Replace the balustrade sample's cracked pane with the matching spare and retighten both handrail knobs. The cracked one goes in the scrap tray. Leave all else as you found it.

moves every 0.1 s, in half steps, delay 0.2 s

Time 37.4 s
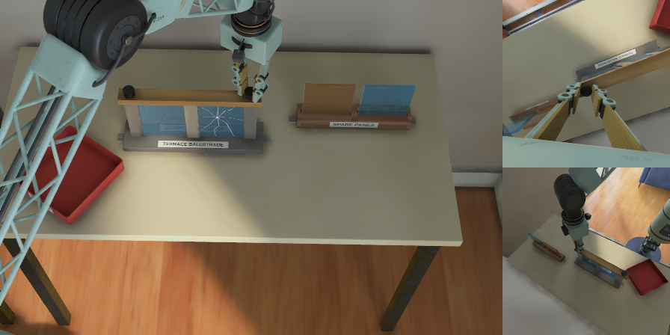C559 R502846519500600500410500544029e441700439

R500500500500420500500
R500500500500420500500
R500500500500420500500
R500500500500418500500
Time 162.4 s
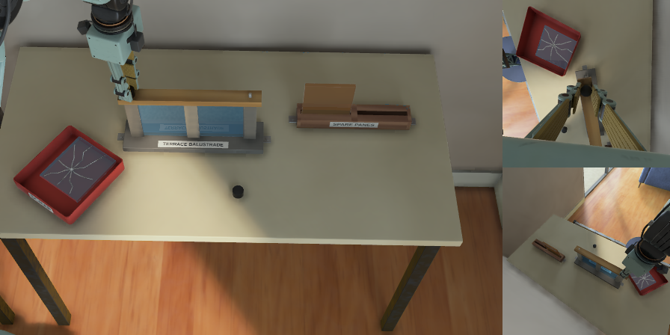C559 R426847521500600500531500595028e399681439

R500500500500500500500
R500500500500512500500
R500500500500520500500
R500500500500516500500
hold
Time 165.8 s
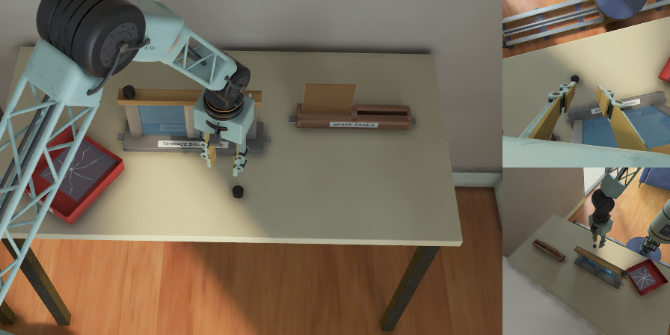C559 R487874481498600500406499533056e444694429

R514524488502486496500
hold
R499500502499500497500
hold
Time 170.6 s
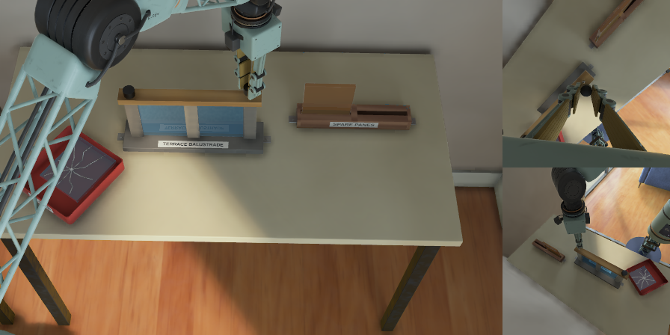C559 R502838518499600498562499421028e440696435

hold
R501500498503500499500
hold
R500500500
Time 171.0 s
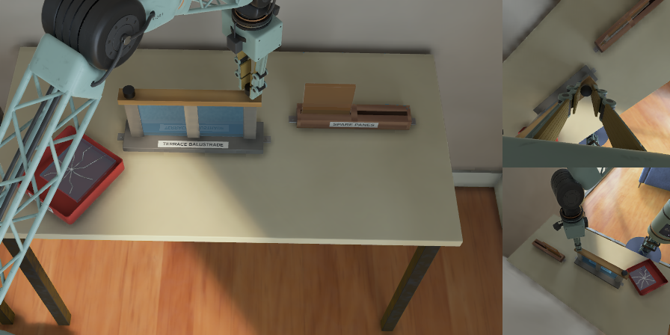C559 R502842520500600499566500425028e441699438

R500502500
R500508500500502500500
R500516500
R500520500
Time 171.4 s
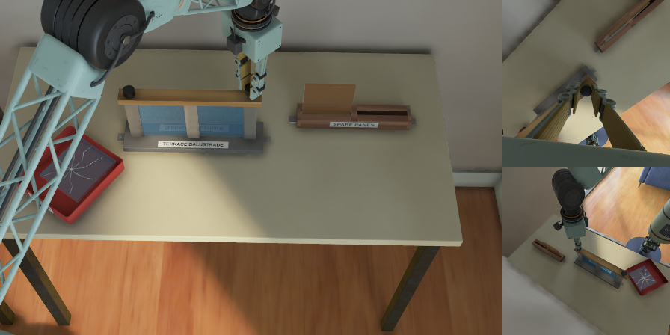C559 R502843519500600500566500425028e441699438

R500518500
hold
R500504500
hold
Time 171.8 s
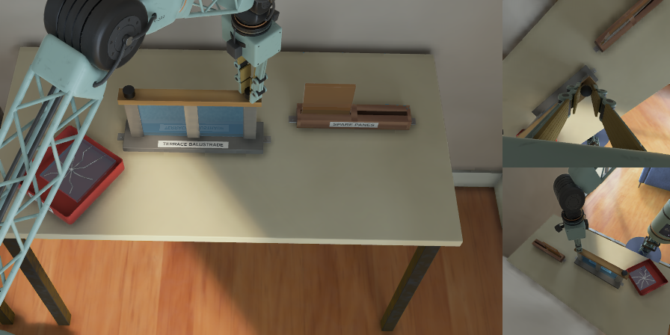C559 R502846519500600500565500424028e441700439

hold
R500504500500534500500
R500504500500570500500
R500504500500582500500
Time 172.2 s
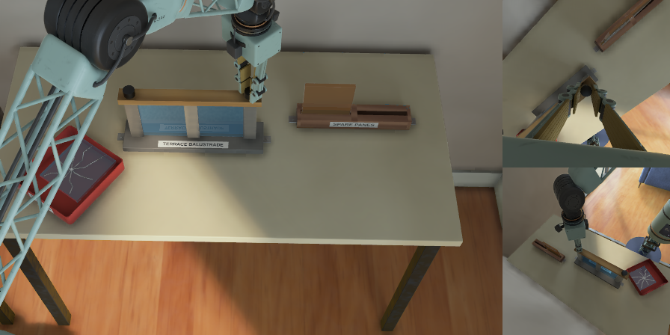C559 R502846519500600500563500422028e441700439

R500504500500582500500
R500504500500582500500
R500504500500582500500
R500504500500582500500
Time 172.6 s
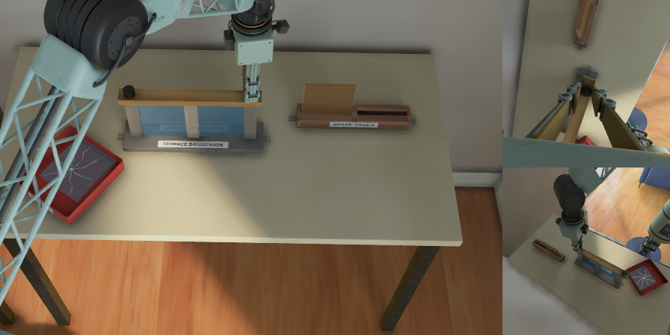C559 R502846519500600500507500400028e441700439

R500504500500582500500
R500504500500582500500
R500504500500582500500
R500504500500582500500
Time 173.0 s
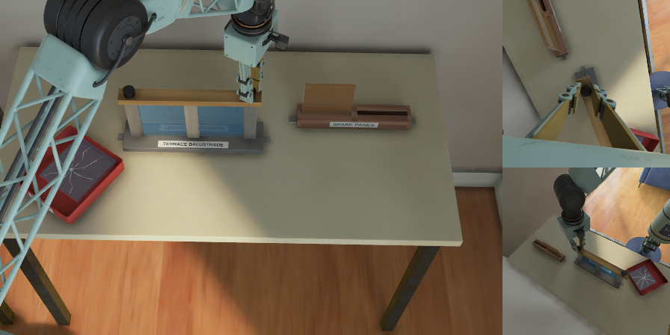C559 R502846519500600500448500415028e441700439

R500504500500582500500
R500504500500582500500
R500504500500582500500
R500504500500582500500
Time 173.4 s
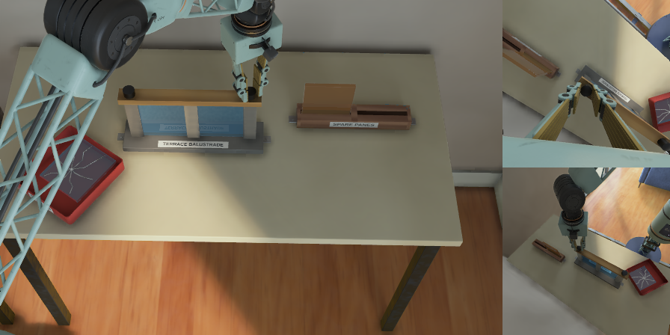C559 R502846519500600500408500461028e441700439

R500504500500582500500
R500504500500582500500
R500504500500582500500
R500504500500582500500
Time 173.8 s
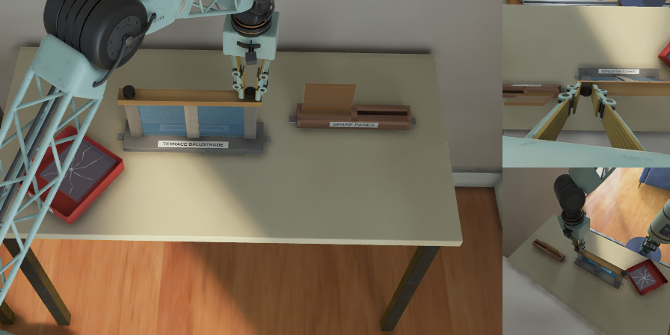C559 R502846519500600500402500522028e441700439

R500504500500582500500
R500504500500582500500
R500504500500582500500
R500504500500582500500
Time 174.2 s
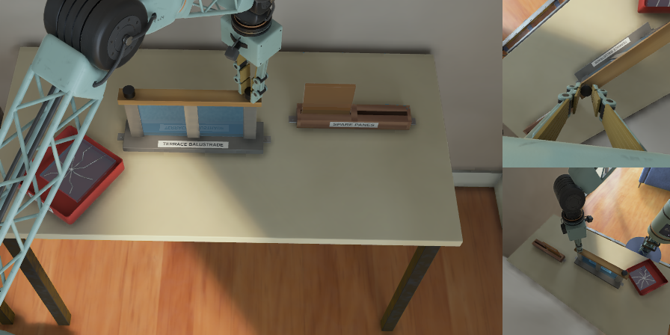C559 R502846519500600500433500575028e441700439

R500504500500582500500
R500504500500582500500
R500504500500582500500
R500504500500582500500
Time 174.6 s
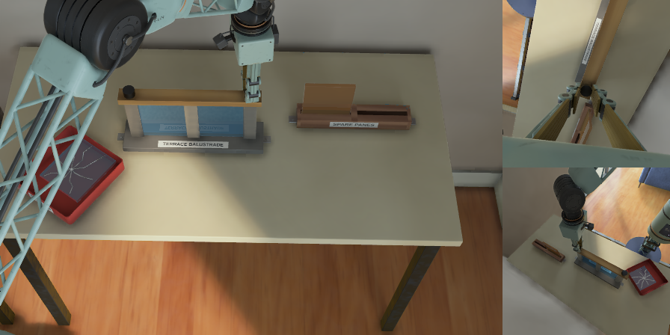C559 R502846519500600500489500599028e441700439

R500504500500582500500
R500504500500582500500
R500504500500582500500
R500504500500582500500
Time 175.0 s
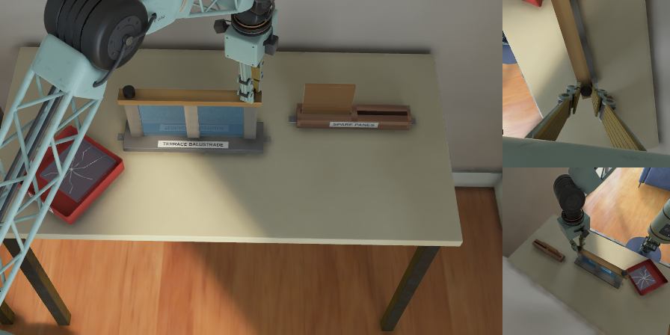C559 R502846519500600500549500587028e441700439

R500502500500582500500
R500502500500582500500
R500502500500582500500
R500502500500582500500
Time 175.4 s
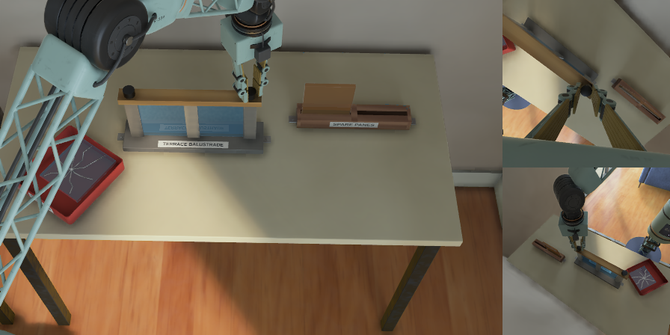C559 R502846519500600500591500542028e441700439

R500502500500580500500
R500502500500580500500
R500502500500570500500
R500502500500540500500
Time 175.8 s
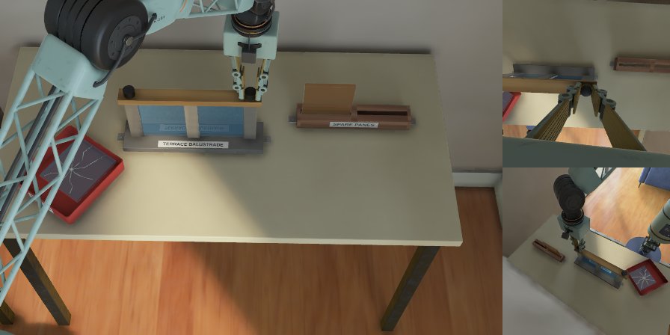C559 R502846519500600500598500482028e441700439

hold
hold
R500502500500500500510
hold
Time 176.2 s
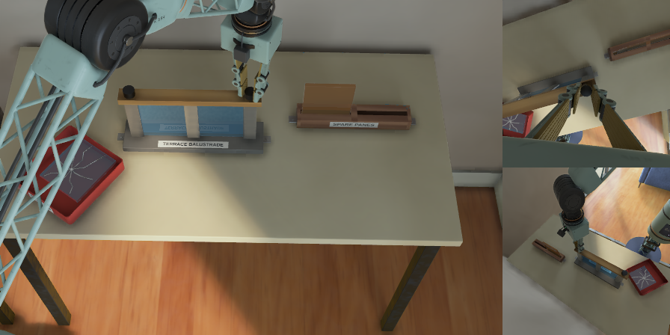C559 R502846519500600500590500457028e441700439

hold
hold
R500500500500498500500
R500500500500474500500
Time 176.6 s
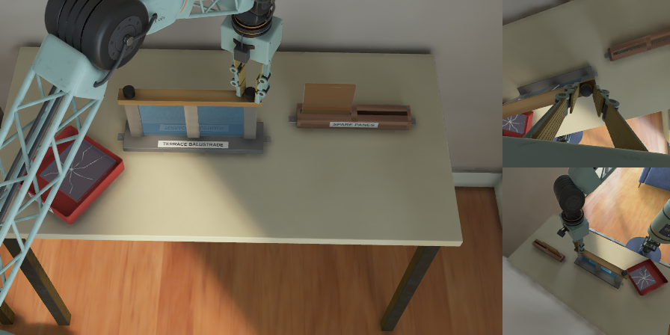C559 R502847519500600500590500457038e442701439

R500500500500442500500
R500500500500424500500
R500500500500418500500
R500500500500418500500
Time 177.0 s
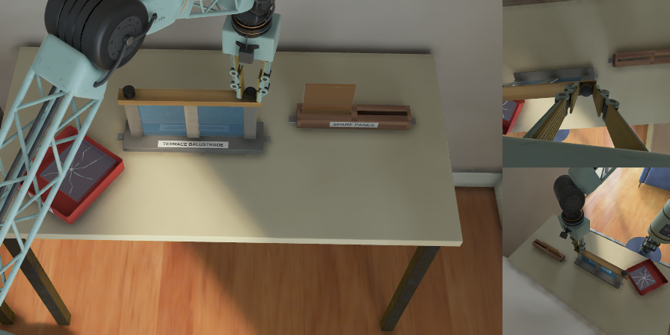C559 R502847519500600500599500485038e442701439

R500500500500420500500
R500500500500420500500
R500500500500420500500
R500500500500420500500
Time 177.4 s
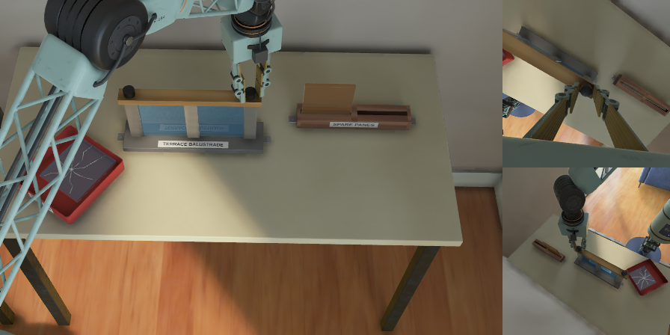C559 R502847519500600500589500545038e441701439

R500500500500418500500
R500500500500418500500
R500500500500420500500
R500500500500420500500
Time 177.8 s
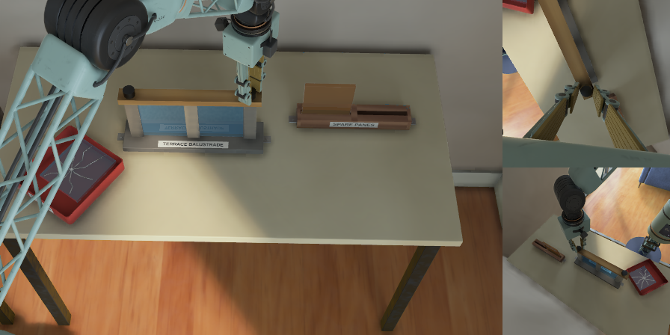C559 R502847519500600500546500589038e441700439

R500500500500420500500
R500500500500420500500
R500500500500420500500
R500500500500418500500
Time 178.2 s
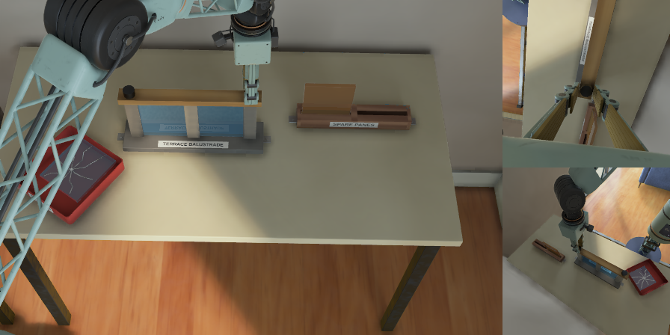C559 R502847519500600500486500599038e441700439

R500500500500418500500
R500500500500420500500
R500500500500420500500
R500500500500420500500
